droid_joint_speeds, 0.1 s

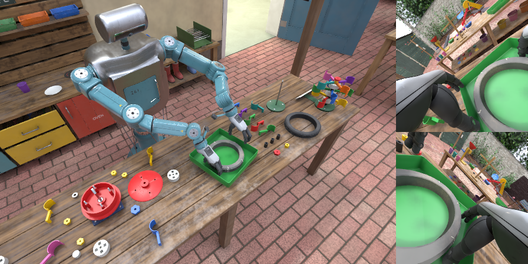R joints 77 -12 -79 34 34 -55 56, 663 49 30, 0 0 -100, 100 4 0, 89, tips 15 -5 125, 24 99 126, 7 99 126. L joints 68 37 -61 84 33 -72 55, 648 250 90, 1 1 -100, -98 -21 -1, 81, tips 15 1 124, 23 -95 125, 6 -95 125. Torso joints 241. Base. Camera 1123 -379 946, -55 42 -72, 64 76 -4

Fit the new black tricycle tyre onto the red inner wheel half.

[0.00, 0.00, 0.00, 0.01, 0.00, 0.00, 0.00, 0.06, 0.000, 0.000, 0.000, 0.000, 0.000, 0.000, 0.000, 0.000, 0.000, 0.08, -0.19, 0.00, 0.03, -0.39, -0.60, 0.61, 0.18, 0.001, 0.033, -0.004, 0.000, 0.000, 0.000, 0.000, 0.000, 0.000, 0.000, 0.000, 0.000, 0.00]
